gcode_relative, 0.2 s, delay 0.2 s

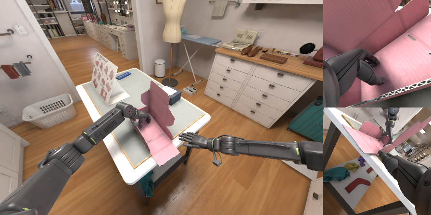R 457 -166 803, 15 21 -97, 55 79 26, 25, tips 47 87 62, 23 120 81, 3 129 86, -15 121 82, -33 103 71. L 608 105 825, -1 1 -100, -68 74 2, 41, tips 13 -12 105, 18 -65 105, 3 -66 105, -11 -67 102, -23 -68 92. Base. Head 0 43. Camera 134 -1 1403, 74 0 -68, 0 -100 0

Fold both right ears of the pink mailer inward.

T1 G91 G1 X1.8 Y17.1 Z-1.8
T2 G91 G1 X0.3 Y0.1 Z-0.3 A0.0 B0.0 C0.0 S44.3
T2 M100 (index) 0.0 -1.4 -1.0
